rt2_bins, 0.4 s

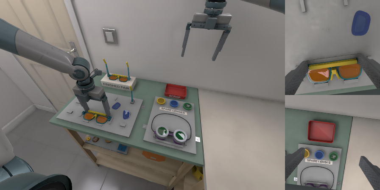R 723 -66 267, 0 0 -100, 0 -100 0, 128. L 442 372 19, 0 0 -100, 3 -100 0, 116. Base. Camera 135 26 520, 69 21 -69, 30 -96 0

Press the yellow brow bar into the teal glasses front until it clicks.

0 128 128 128 128 128 128 0 127 127 137 128 128 128 23 128 128 128
